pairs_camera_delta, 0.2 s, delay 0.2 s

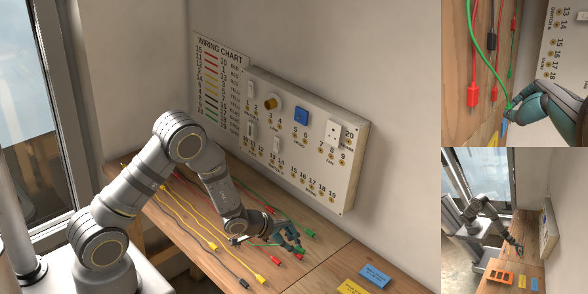R 202 267 1263, 64 76 9, 52 -52 68, 1, tips 14 30 104, 13 49 105, 5 38 53. Base. Camera 993, 0 -82 -57

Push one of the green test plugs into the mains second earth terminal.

position x=+2 y=+28 z=+4 rotation rx=-0.7 ry=+14.1 rz=+12.0 grip=-1 thumb thumb_x=+1 thumb_y=+18 thumb_z=-7 index index_x=+3 index_y=-19 index_z=-9 middle middle_x=+0 middle_y=+0 middle_z=+0 | base forward=+0 left=+0 turn_left=+0.0
